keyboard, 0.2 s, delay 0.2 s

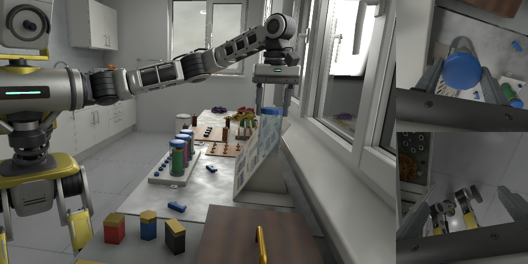R -493 239 345, 0 100 0, -95 0 -31, 110. L 199 111 704, 0 100 0, -100 0 10, 58. Base. Camera 420, 1 24 97, 100 -3 0

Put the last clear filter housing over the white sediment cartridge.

L> a7 r13 w2 e4 x10
